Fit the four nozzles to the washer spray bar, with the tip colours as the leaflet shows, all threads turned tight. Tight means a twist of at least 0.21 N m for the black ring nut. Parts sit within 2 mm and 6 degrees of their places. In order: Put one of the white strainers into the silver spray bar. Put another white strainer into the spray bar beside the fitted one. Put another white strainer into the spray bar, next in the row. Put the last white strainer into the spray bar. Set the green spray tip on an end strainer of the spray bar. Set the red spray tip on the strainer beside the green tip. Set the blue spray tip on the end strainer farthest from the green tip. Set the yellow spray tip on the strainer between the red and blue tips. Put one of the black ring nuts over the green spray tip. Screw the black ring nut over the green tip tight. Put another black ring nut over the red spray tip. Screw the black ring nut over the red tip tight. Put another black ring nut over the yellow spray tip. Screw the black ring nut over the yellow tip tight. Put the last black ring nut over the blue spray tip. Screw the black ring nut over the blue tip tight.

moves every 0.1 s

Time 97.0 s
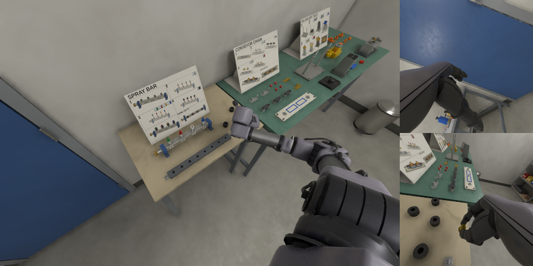C556 R558675381484594529596508528000t514534624i521556625m505544566r489540559l473539553e604622306 L375681206434572481566545439096t515512623i526395624m505394625r484394622l460398603e474648135 E447556

R452487493500493500500
R447494492500493500500
R446497493500493500500i499489496m500501498r500501499l500501498
R448498494500492500500
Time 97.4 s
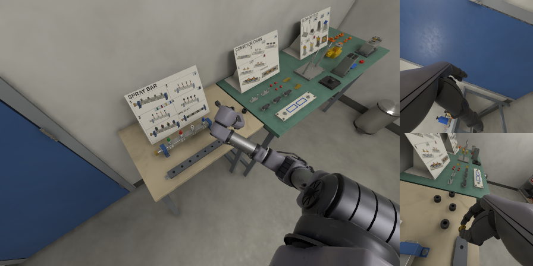C556 R536672378481595526592508538001t514534624i521556625m505544563r488541557l472540551e583639300 L375681206434572481566545439096t515512623i526395624m505394625r484394622l460398603e474648136 E447556

R448499494500492500500
R447499493501493500500r500501499
R446499493501493500500
R449499493500493500500
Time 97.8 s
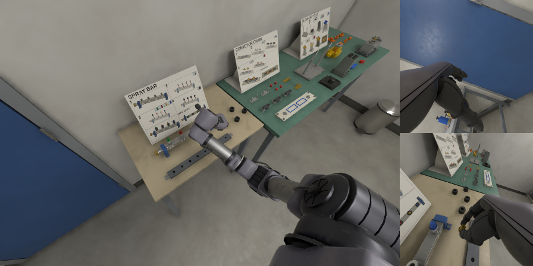C556 R514671375478595524587508548001t514534624i521556625m505545562r488543556l472540550e558647294 L375681206434572481566545439096t515512623i526395624m505394625r484394622l460398603e474648136 E447556

R452498494500493500500
R460499495501494500500
R469499496501496500500
R480500497500497500500
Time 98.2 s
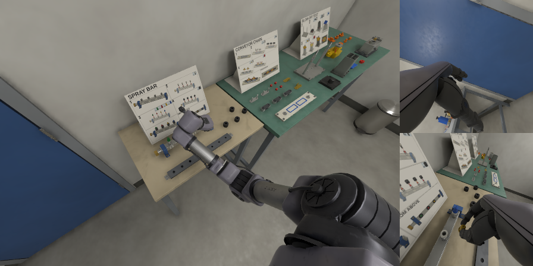C556 R498670373477595523583507555001t514534624i521556625m505545562r488543556l472540550e540647289 L375681206434572481566545439096t515512623i526395624m505394625r484394622l460398603e474648136 E447556

R488499498500498501500
R495500499
R498500500
hold
